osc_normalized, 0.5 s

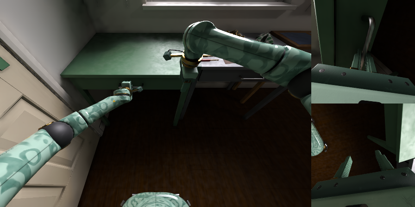R 606 -123 856, 18 1 -98, 98 -1 18, 66. L 769 170 673, 86 0 -50, -50 -1 -86, 12. Base. Head 0 52. Camera 221 0 1195, 62 0 -79, 0 -100 0

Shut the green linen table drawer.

[0.000, 0.000, 0.000, 0.000, 0.000, 0.000, -0.19, -0.032, 0.004, -0.013, 0.010, 0.011, -0.010, 1.00, 0.000, 0.000, 0.000, 0.000, 0.000]
